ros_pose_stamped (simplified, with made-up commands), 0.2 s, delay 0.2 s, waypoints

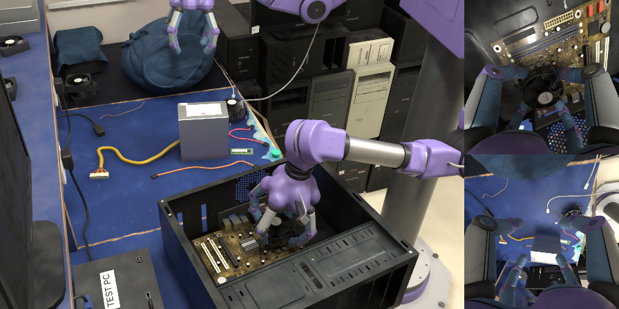R 730 -225 1014, 11 18 -98, -71 70 5, 104, tips 0 -62 179, 62 0 178, 0 62 178, -62 0 179. L 601 367 811, 20 -3 -98, 74 66 13, 80, tips 0 51 178, 50 -1 178, -1 -48 178, -50 0 178. Camera 845 1130 1681, -14 -76 -63, -98 17 0
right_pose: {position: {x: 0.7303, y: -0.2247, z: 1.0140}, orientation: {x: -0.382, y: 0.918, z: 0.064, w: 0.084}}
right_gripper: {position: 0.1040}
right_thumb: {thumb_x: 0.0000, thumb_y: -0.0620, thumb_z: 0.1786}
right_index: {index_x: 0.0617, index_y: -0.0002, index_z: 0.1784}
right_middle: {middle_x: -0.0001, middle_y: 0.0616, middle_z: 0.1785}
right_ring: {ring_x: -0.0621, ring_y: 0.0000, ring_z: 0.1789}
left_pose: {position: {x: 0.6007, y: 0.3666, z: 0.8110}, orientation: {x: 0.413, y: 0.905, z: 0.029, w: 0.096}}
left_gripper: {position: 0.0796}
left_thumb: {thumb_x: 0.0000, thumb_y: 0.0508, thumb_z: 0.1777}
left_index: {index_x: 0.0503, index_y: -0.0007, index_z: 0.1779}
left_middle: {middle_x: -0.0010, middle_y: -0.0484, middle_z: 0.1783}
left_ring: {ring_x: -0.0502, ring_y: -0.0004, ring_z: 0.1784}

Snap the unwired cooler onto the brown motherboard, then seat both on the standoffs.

right_pose: {position: {x: 0.7304, y: -0.2248, z: 1.0147}, orientation: {x: -0.382, y: 0.918, z: 0.066, w: 0.083}}
right_gripper: {position: 0.1044}
right_thumb: {thumb_x: 0.0000, thumb_y: -0.0629, thumb_z: 0.1786}
right_index: {index_x: 0.0620, index_y: -0.0003, index_z: 0.1785}
right_ring: {ring_x: -0.0622, ring_y: 0.0000, ring_z: 0.1790}
left_pose: {position: {x: 0.6006, y: 0.3666, z: 0.8106}, orientation: {x: 0.409, y: 0.906, z: 0.033, w: 0.099}}
left_gripper: {position: 0.0875}
left_thumb: {thumb_x: 0.0000, thumb_y: 0.0549, thumb_z: 0.1780}
left_index: {index_x: 0.0542, index_y: -0.0007, index_z: 0.1782}
left_middle: {middle_x: -0.0010, middle_y: -0.0514, middle_z: 0.1783}
left_ring: {ring_x: -0.0532, ring_y: -0.0003, ring_z: 0.1785}
